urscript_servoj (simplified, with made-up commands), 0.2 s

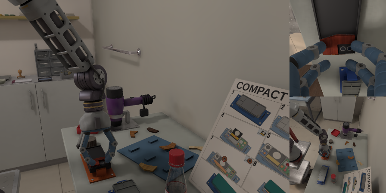R joints -17 11 136 -18 38 33, 623 54 58, -1 -20 -98, 100 -2 -1, 41, tips 18 -27 147, 18 30 147, -18 22 146, -18 -22 146. Torso joints 405. Base. Camera 498 -600 436, 38 88 -27, 92 -40 -1
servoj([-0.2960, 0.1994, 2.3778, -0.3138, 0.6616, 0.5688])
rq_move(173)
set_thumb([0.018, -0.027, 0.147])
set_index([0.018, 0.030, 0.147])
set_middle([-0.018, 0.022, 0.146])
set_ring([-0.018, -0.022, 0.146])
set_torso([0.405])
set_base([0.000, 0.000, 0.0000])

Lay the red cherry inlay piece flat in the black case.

servoj([-0.2956, 0.2081, 2.3774, -0.3167, 0.6535, 0.5721])
rq_move(202)
set_thumb([0.018, -0.022, 0.146])
set_index([0.018, 0.023, 0.145])
